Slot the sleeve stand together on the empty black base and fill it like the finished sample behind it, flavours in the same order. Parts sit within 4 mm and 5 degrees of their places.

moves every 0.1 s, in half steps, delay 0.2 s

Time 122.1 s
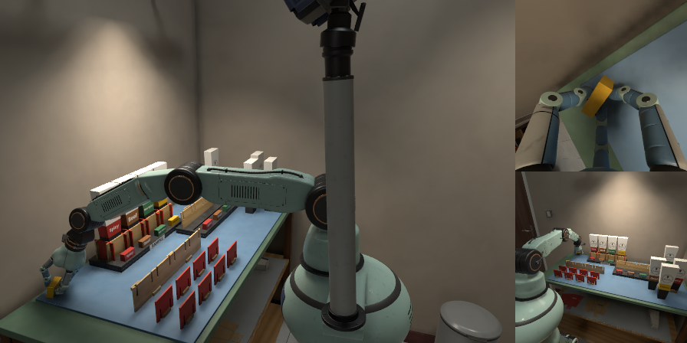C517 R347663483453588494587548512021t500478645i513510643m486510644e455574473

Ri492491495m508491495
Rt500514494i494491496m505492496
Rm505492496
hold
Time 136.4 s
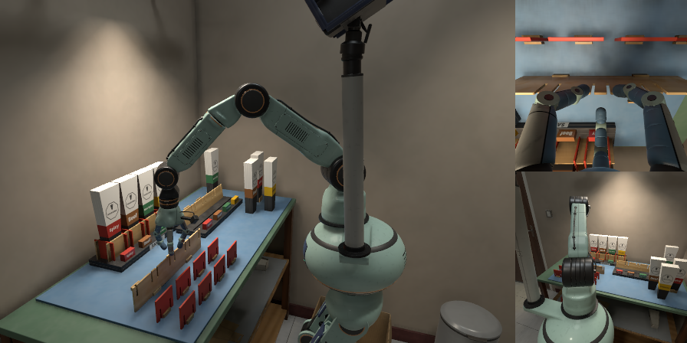C517 R431644508499600500425499434039t500472647i524514646m476514647e496524518

R500534500t500506500i495497500m505497500
R500520500t500506500i495497500m505497500
Rt500506500i495497500m505497500
Rt500506500i495497500m505497500
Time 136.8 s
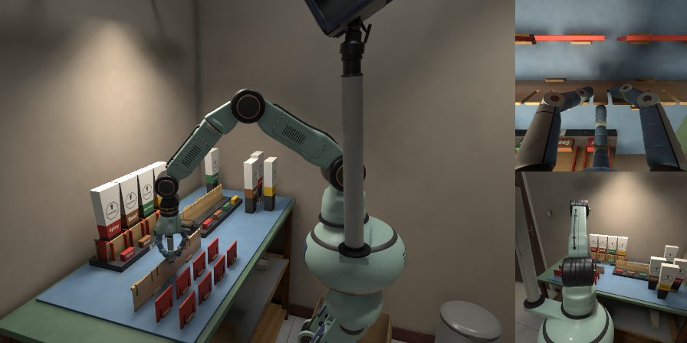C517 R431652508499600500425499434025t500481647i519511647m482510647e493528517

Rt500506500i495497500m505497500
Rt500506500i495497500m506497500
Rt500506500i495497500m506497500
Rt500501499i494497499m501499499
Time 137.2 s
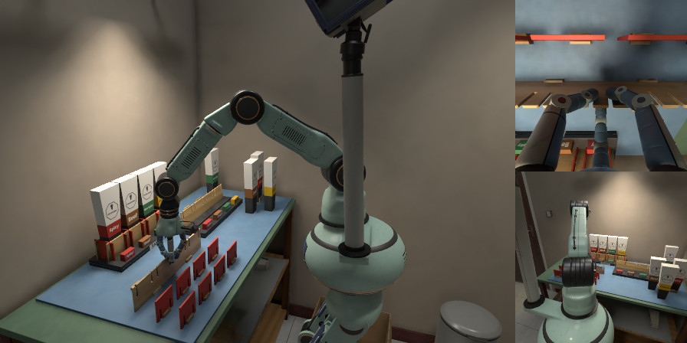C517 R431652508499600500425499434010t500489647i512507647m488507647e493528517

Ri494497499
R500502500i494497499
Rt500502499i498500499m504498498
Rt500510495i488494492m515492492
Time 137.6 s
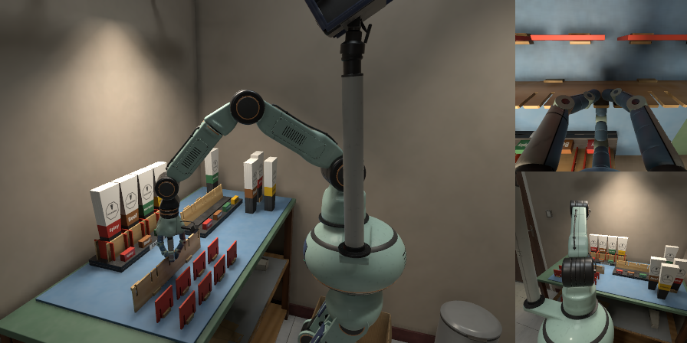C517 R431652508499600500425499434006t500490647i508504647m488507648e493528517

Rt500519490i478488483m526486483
Rt500523485i472485476m531482475
R500496500
R500476500i474486477
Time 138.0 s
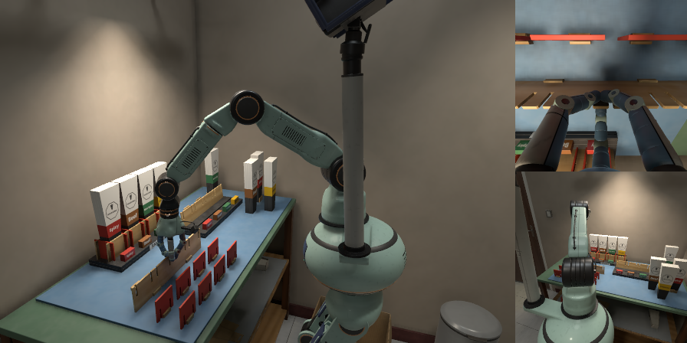C517 R431652508499600500425499434001t500493645i506502645m490506647e493528517

R500454500
R502446499
R503452501
R500472500
